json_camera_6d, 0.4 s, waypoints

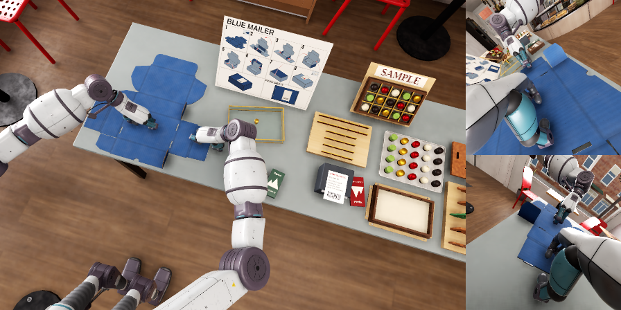R -108 -42 1197, -10 27 96, -94 -34 0, 25, tips 24 27 133, 25 90 135, 9 54 93. L -378 -126 1214, 0 30 96, -96 -27 8, 26, tips 24 -26 133, 25 -90 135, 9 -54 93. Base. Camera 1936, 2 -29 -96
{"right": {"position": [-0.108, -0.042, 1.197], "rotation": [-0.326, 0.902, -0.284, -0.940, -0.341, -0.003], "gripper": 0.025, "thumb": [0.024, 0.027, 0.133], "index": [0.025, 0.090, 0.135], "middle": [0.009, 0.054, 0.093]}, "left": {"position": [-0.378, -0.126, 1.214], "rotation": [-0.283, 0.916, -0.283, -0.959, -0.270, 0.085], "gripper": 0.026, "thumb": [0.024, -0.026, 0.133], "index": [0.025, -0.090, 0.135], "middle": [0.009, -0.054, 0.093]}, "base": [0.000, 0.000, 0.000]}

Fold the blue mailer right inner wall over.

{"right": {"position": [-0.140, -0.051, 1.204], "rotation": [-0.325, 0.901, -0.287, -0.940, -0.340, -0.003], "gripper": 0.026, "thumb": [0.024, 0.026, 0.134], "index": [0.025, 0.090, 0.135], "middle": [0.009, 0.054, 0.092]}, "left": {"position": [-0.380, -0.120, 1.231], "rotation": [-0.289, 0.913, -0.287, -0.957, -0.278, 0.081], "gripper": 0.026, "thumb": [0.022, -0.026, 0.135], "index": [0.024, -0.092, 0.138], "middle": [0.009, -0.054, 0.093]}, "base": [0.000, 0.000, -0.002]}
